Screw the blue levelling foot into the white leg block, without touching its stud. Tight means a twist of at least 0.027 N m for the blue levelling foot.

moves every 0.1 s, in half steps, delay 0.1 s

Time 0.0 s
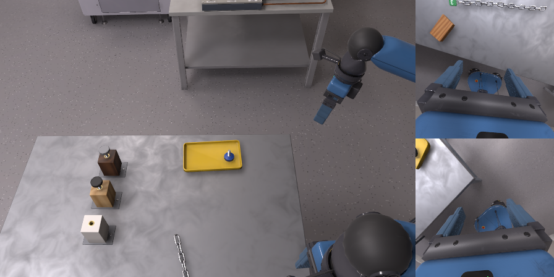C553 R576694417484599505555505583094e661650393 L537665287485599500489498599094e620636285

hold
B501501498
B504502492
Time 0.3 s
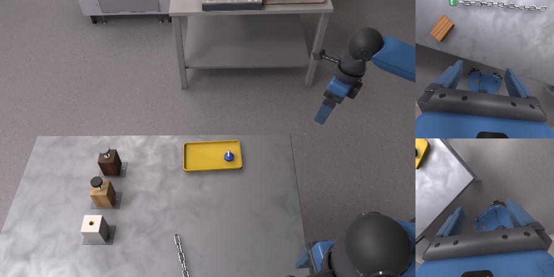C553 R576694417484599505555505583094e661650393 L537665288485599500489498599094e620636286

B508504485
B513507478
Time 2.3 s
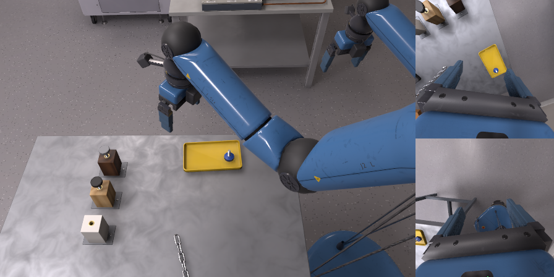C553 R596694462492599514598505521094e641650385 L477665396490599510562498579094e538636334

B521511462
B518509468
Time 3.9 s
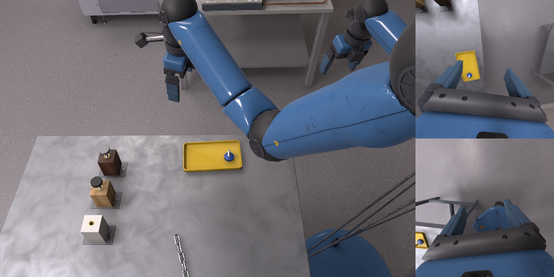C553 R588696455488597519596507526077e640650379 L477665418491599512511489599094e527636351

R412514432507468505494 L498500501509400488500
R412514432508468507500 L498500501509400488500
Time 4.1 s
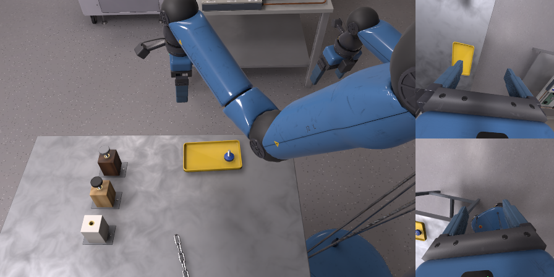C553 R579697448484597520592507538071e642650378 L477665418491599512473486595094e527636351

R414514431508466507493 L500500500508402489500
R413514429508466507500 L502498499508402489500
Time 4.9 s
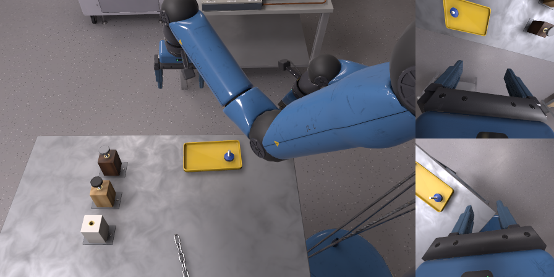C553 R540704417467592521563505578046e637650382 L477665418491599512403494477094e527636351

R413512429507466505494 L500500500508408489500
R412512427507468505500 L499500498505442493500
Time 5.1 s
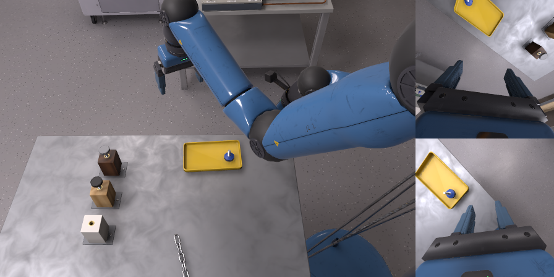C553 R531705409463591520552503585040e632650383 L477665418491599512417499444094e527636351

R414512431507468505497
R429508445506474506500
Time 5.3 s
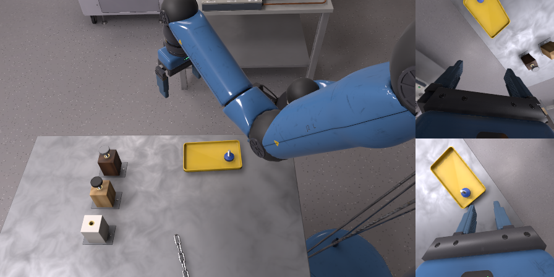C553 R524706403460590518544502590037e628649383 L477665418491599512422500437094e527636351

R449506462505482504500
R475502479501490502500 L503498501500500500500
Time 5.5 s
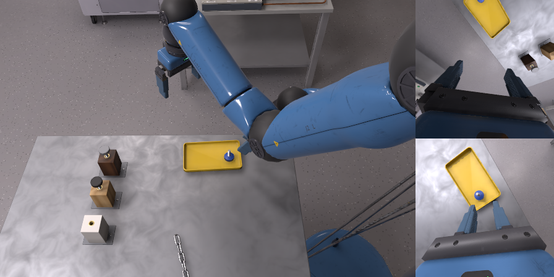C553 R516708397456588517535500594037e621648383 L477665418491599512422500437094e527636351

L503498501
R500500500
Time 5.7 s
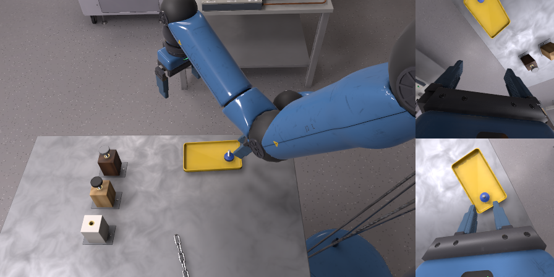C553 R515707396456588515533500594037e620648382 L477665418491599512422501437094e527636351

hold
hold
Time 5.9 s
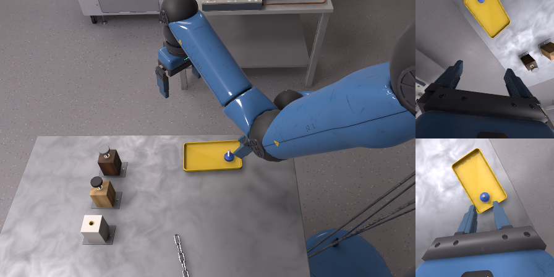C553 R515708396456588515533500594037e620648383 L477665418491599512422500437094e527636351

hold
R485518506
R470538512
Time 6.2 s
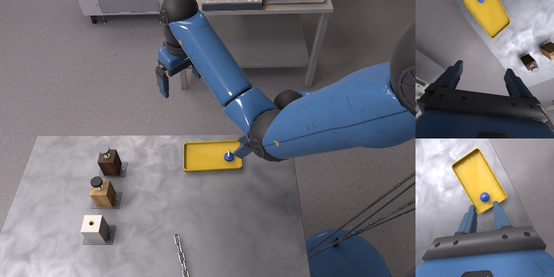C553 R514708396456588515533500594037e619648383 L477665418491599512422500437094e527636351

R462546514
R462546514
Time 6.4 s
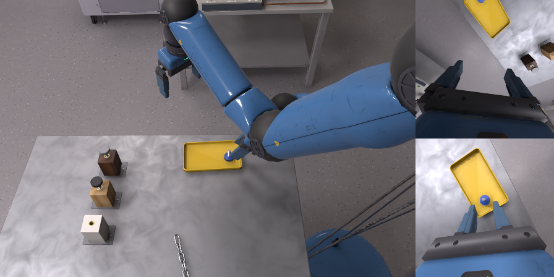C553 R512712397456588515533500594037e616647383 L477665418491599512422500437094e527636351

R474536510
R487524505
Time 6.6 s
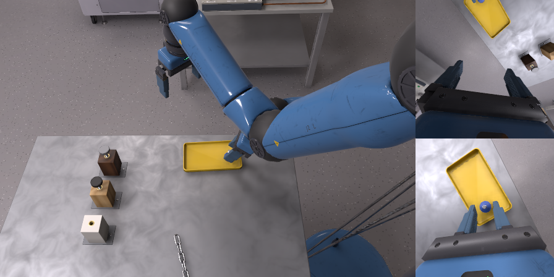C553 R506718399456588515533500594037e609645384 L477665418491599512422500437094e527636351

R496512502
hold
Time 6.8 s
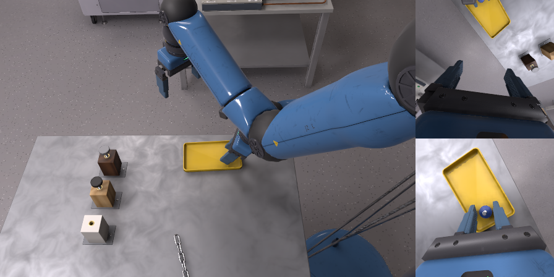C553 R505721399456589515533500594037e607645384 L477665418491599512422500437094e527636351

R500498500
R500500500500500500488
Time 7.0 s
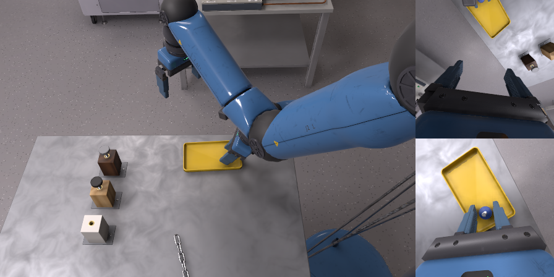C553 R505721399456588515533500594037e607645384 L477665418491599512422500437094e527636351

hold
hold
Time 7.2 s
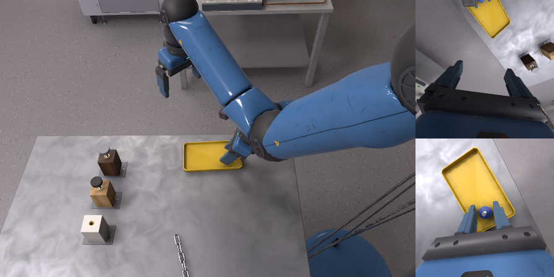C553 R505721399456588515533500594037e607644384 L477665418491599512422500437094e527636351

hold
hold
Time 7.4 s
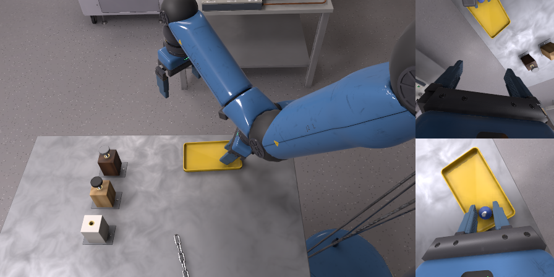C553 R505721399456588515533500594030e607644384 L477665418491599512422500437094e527636351

hold
R500498500500500500496
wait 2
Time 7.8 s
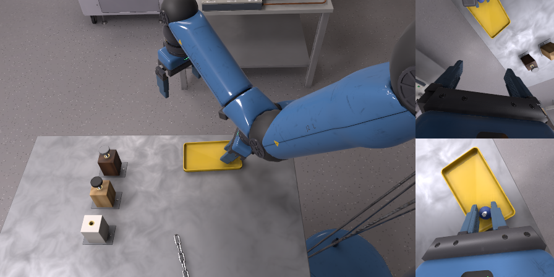C553 R505721399456588515533500594029e607644384 L477665418491599512422500437094e527636351

hold
R500476500 L506500494502490495500
R502452499498500501500 L511500492505480488495
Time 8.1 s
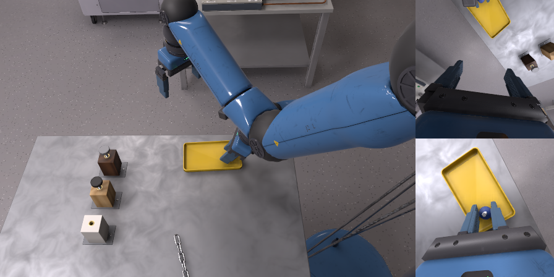C553 R505720400456589515533500594029e608645384 L477665418491599512423501436094e527636351

R504446498488504502500 L517500489507474485500
R503452496478506505500 L517500486508470482492
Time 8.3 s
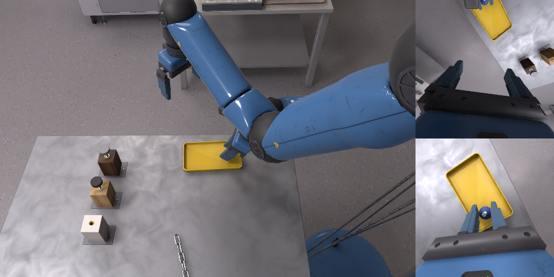C553 R505715400456588515533501594029e609645384 L478665417494599513427505431094e526636350

R503462496472506506500 L519500485508470482500
R504470498472508506500 L519502485507470480489
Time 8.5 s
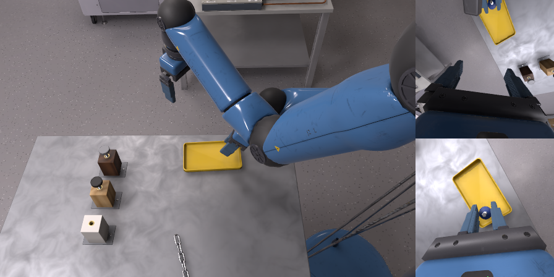C553 R506709399454588506536512593029e612646385 L480665415501599517439513422088e527638347

R504478498472508506500 L518502488507468480500
R505482497470506507500 L517500486507468480497
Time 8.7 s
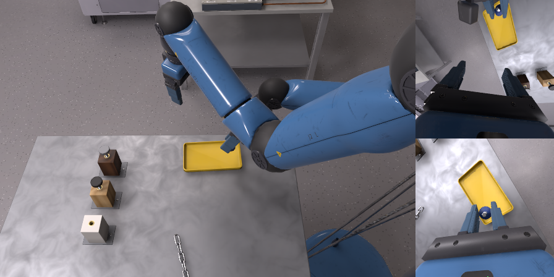C553 R506706399452588498539523589029e613646386 L482666414506598520449520416083e527639345

R505482497469506506500 L517500486506470478500
R504480498471508505500 L517500486505470479500
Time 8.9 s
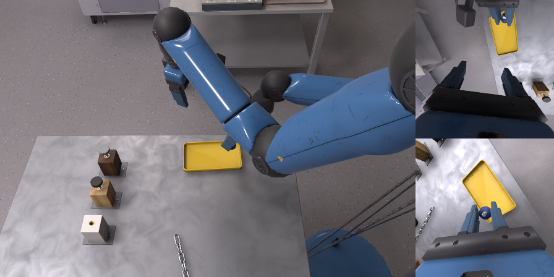C553 R507705399450586491539532586029e614647387 L484666413509597523459524412080e527639344

R504480498472508506500 L517500486505470479500
R505480497470508507500 L517500486504470477495
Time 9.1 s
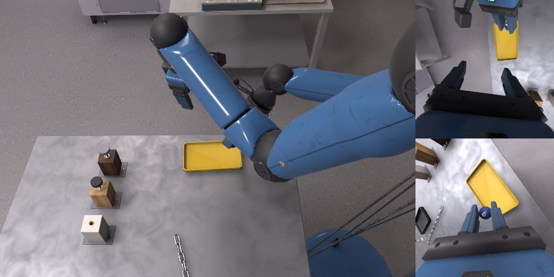C553 R507702398447583481542544579029e615647388 L486666411515595527475530408080e528641341

R505480497470508507500 L517500486504470477500
R504480498472508506500 L518500488504470477497
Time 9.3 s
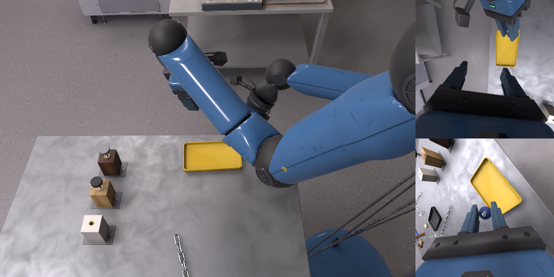C553 R508700398444579474543554572029e616647389 L488666409520593530488533406075e529642339

R504478498472506506500 L517498489503470476500
R504478498470506507500 L517500486501472477497
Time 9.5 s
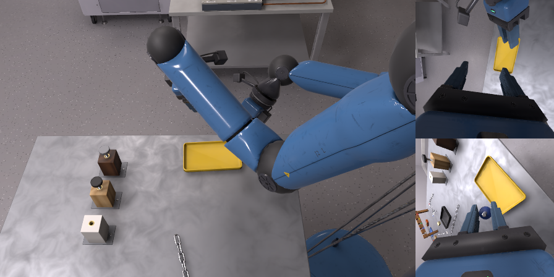C553 R508698398442574467543563565029e617647390 L490666408524591534502535406072e530643336

R504480500470508507500 L517500486501472477500
R504478500472508506500 L517500486503472476497
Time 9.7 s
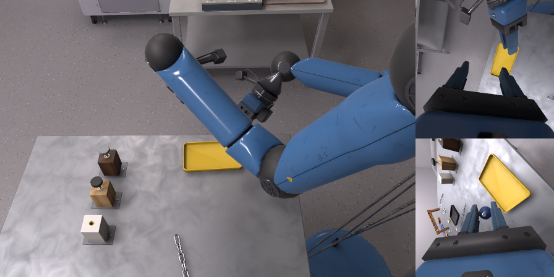C553 R508695398439568460543571556029e618647390 L492666407529588537516534407069e531643334

R504478498471508505500 L517498486502472474500
R504478498469508506500 L516498487500472475497
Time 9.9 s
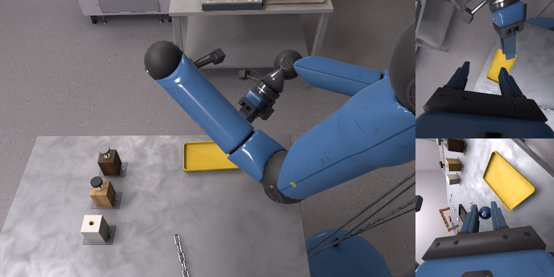C553 R509693398436562455543578546029e619647391 L494666405533585541529533410066e532644332

R504478500470506507500 L517500489500472475500
R505478502472506506500 L516498487499472473500
